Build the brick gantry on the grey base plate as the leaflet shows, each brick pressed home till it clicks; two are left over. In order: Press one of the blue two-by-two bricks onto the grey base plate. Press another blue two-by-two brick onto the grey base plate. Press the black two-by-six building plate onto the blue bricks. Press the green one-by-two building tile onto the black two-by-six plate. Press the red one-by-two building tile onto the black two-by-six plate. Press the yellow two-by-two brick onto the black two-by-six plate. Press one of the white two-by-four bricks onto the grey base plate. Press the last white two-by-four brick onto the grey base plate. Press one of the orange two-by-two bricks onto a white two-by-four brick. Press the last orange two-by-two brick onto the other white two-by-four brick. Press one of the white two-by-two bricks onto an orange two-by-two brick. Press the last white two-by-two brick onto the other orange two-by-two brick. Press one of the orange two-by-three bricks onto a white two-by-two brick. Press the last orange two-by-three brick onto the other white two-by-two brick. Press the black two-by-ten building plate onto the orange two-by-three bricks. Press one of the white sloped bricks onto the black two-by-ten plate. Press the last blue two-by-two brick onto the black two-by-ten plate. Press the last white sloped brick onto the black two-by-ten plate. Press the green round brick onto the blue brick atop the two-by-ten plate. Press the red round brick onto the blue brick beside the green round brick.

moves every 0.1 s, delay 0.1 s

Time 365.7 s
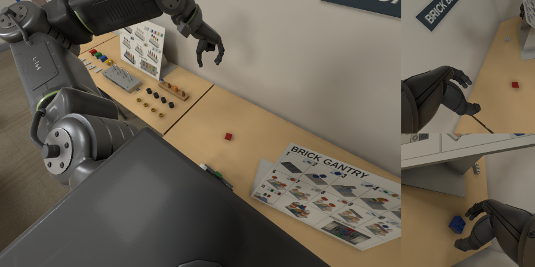C562 R679650234536593502473509596054t513506604i520572605m506572605r492534555l482533550e615569185 L506569362499600499411499454044t513489605i520433605m505432605r492467555l482467550e414538330

L503507540502472500500
L501508527502479500500
L500508517501485500500
L499506508
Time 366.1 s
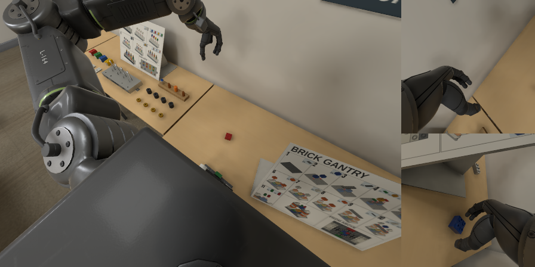C562 R679650234536593502473509596054t513506604i520572605m506572605r492534555l482533550e615568185 L507572371500600500425500434044t513489605i520433605m505432605r492467555l482467550e418537332

L499503503501496500500
hold
hold
hold
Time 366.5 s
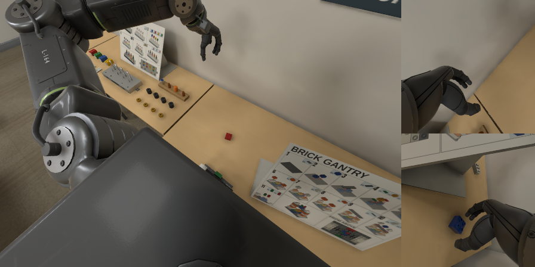C562 R679650234536593502473509596054t513506604i520572605m506572605r492534555l482533550e615568185 L507572371500600500426500432044t513489605i520433605m505432605r492467555l482467550e418537332

R499505504500497500500t500504500i500498500m500497500
R498511508500496500500t500506500i500496500m500495500
R498515508i500496500
R498515504500498500500t500505500i500495500m500495500
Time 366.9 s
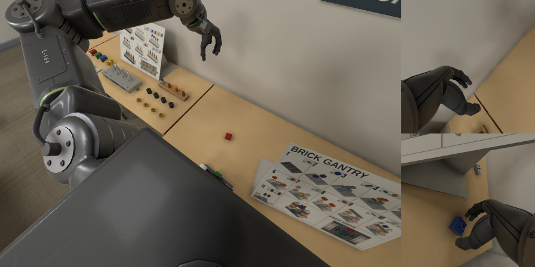C562 R679653236536593503470509595045t513511604i520569605m506568605r492534555l482533550e615571189 L507572371500600500426500432044t513489605i520433605m505432605r492467555l482467550e418537333

R498511500t500504500i500495500m500495500e497515508
R499507499t500504500i500495500m500495500
Rt500504500i500495500m500495500
Rt500504500i500494500m500495500 L499500499
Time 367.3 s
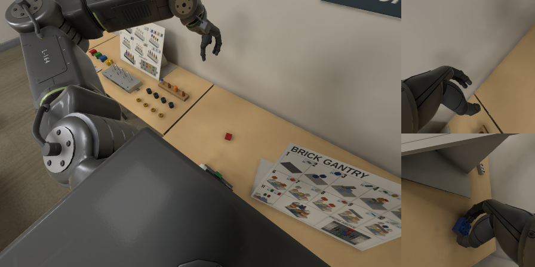C562 R679656237536593503469509595035t513515604i520563606m506562605r492534555l482533550e614575191 L507573371500600500426500432044t513489605i520433605m505432605r492467555l482467550e418537332

Rt500504500i500494500m500496500
R499499500t500504500i500494500m500496500
Rt500499500i500499500m500495500
Rt500507499i499496499m500497499
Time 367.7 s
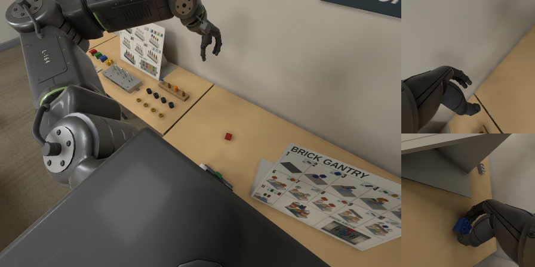C562 R679656237536593503469509595030t513516605i520559606m506558605r492534555l482533550e614575191 L507573371500600500426500432044t513489605i520433605m505432605r492467555l482467550e418537332

Rt501516496i499493498m499495498r500500498l500500498
Rt502523494i499490497m499493497l501500498
Rr500500498
Rt502521494i499488497m500490497r500500498l501501498
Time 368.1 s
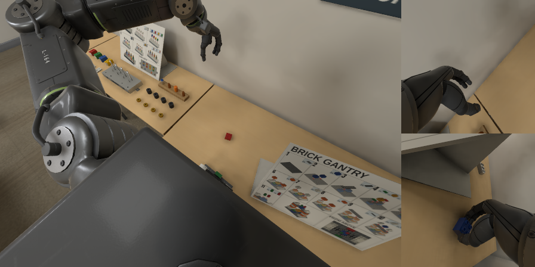C562 R679656237536593503469509595027t513519604i520558605m505558605r492534553l483533548e614575191 L507573371500600500426500432044t513489605i520433605m505432605r492467555l482467550e418537332

Rr500500498
Ri498488497r499500498l500500498
R499494499
R498484499r500500498l500500498
R499470500
